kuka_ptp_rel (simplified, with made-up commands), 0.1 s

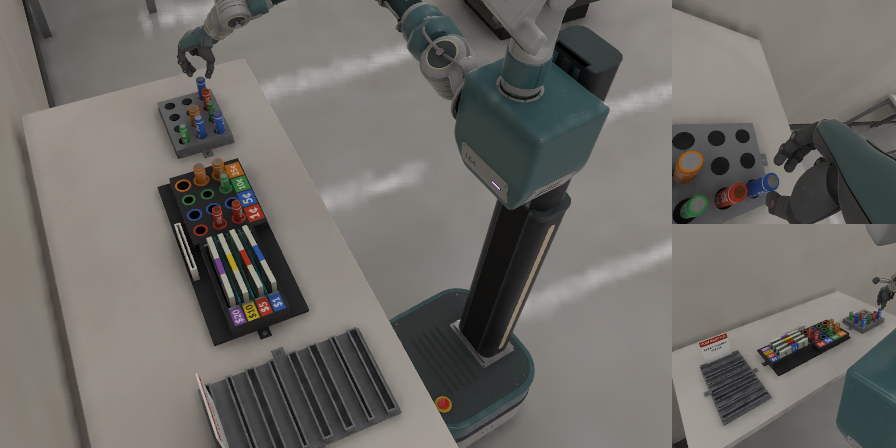R joints 56 101 -72 83 -108 45 -135, 393 -695 110, 0 0 -100, 65 -76 0, 29, tips 15 25 124, 24 69 125, 6 69 125, -10 40 66, -21 39 59. Torso joints 704. Base. Camera 784 588 1179, -32 -52 -79, -86 51 1

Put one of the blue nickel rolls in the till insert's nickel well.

GRIP(29.2)
